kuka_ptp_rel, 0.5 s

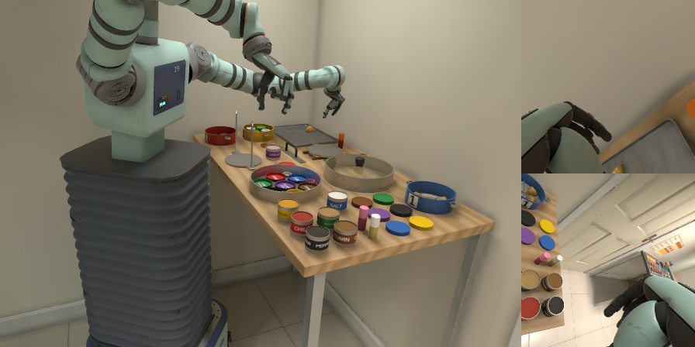R joints 136 66 -107 123 118 -100 121, 441 -179 306, -6 -20 -98, 96 -26 0, 28, tips 12 11 105, 12 67 105, 6 36 62. L joints 44 59 -17 75 68 -134 101, 503 566 122, -36 18 -92, -46 -89 1, 32, tips 13 -8 104, 13 -70 105, 6 -37 62. Torso joints 260. Base. Camera 633 -1018 503, -23 89 -38, 96 26 3

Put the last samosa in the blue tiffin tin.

R: PTP_REL {A1 -0.13, A2 -0.04, A3 -0.01, A4 -0.06, A5 -0.11, A6 0.07, A7 -0.04}
R: GRIP(28.9)
L: PTP_REL {A1 -7.43, A2 5.44, A3 1.97, A4 -10.17, A5 -2.05, A6 8.62, A7 1.72}
